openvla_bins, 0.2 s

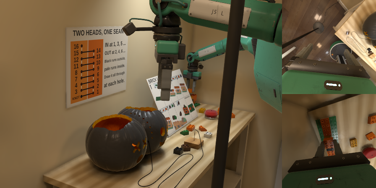R 324 -30 2193, -6 97 23, 82 18 -54, 30. L 55 -11 823, -5 97 24, -1 -24 97, 110. Base. Camera 1345, 5 -97 -24

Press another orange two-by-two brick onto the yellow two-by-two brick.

125 136 130 128 129 125 48 128 128 128 128 128 128 255 128 128 128
